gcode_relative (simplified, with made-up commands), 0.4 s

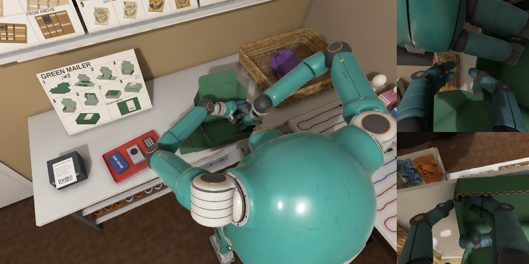R 380 -123 34, 21 -3 -98, 8 100 -2, 27, tips 0 -24 145, 12 21 146, -12 20 146. L 431 -131 95, -5 -89 -46, 3 46 -89, 24, tips 0 19 144, 12 -22 146, -12 -22 147. Base. Camera -119 346 936, 52 -22 -83, -37 -93 2

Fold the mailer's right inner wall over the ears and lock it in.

T1 G91 G1 X-0.2 Y0.1 Z4.2 A0.0 B0.0 C0.0 S27.7
T2 G91 G1 X-0.2 Y-0.1 Z-4.2 A0.0 B0.0 C0.0 S62.3
T2 M100 (thumb) 0.0 1.1 -0.3
